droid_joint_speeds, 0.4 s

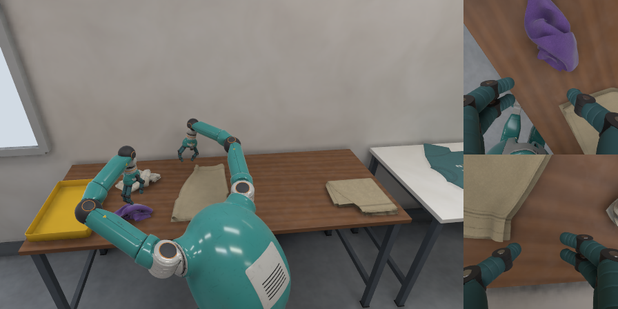R joints 130 76 -94 53 115 -86 -53, 663 -414 891, 14 18 -97, 53 82 23, 48, tips 0 -33 145, 12 31 146, -12 32 146. L joints 141 53 -75 89 -68 102 -6, 513 61 975, 1 0 -100, 25 -97 1, 65, tips 0 42 146, 12 -40 147, -12 -40 147. Torso joints 299. Base. Camera -531 646 1877, 53 -67 -52, -78 -62 0

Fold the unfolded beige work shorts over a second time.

[0.05, 0.10, -0.09, 0.06, 0.01, -0.11, -0.65, 0.62, 0.000, 0.000, 0.000, 0.000, 0.000, 0.000, 0.000, 0.000, 0.000, 0.00, 0.00, 0.00, 0.00, 0.00, 0.00, 0.00, 0.49, 0.000, 0.000, 0.000, 0.000, 0.000, 0.000, 0.000, 0.000, 0.000, 0.001, 0.000, 0.000, 0.000]
